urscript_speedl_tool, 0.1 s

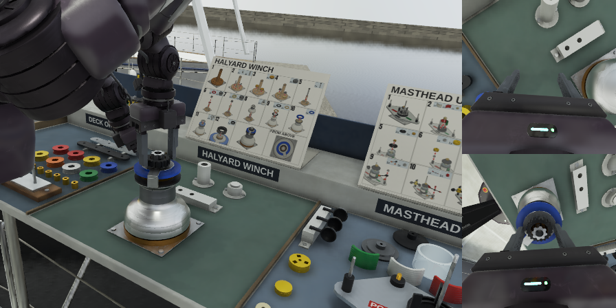R -137 314 747, 0 100 0, 72 0 69, 63. L -210 417 950, 39 91 17, 39 1 -92, 80. Base. Camera 501, 3 37 93, 100 -8 0

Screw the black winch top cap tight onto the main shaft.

speedl(in_tool([0.000, 0.003, -0.002, 0.00, -0.01, -1.00]), a=5) # right
rq_move(109) # right
speedl(in_tool([0.000, 0.000, 0.000, 0.00, 0.00, 0.00]), a=5) # left
rq_move(69) # left
set_base([0.000, 0.000, 0.00])
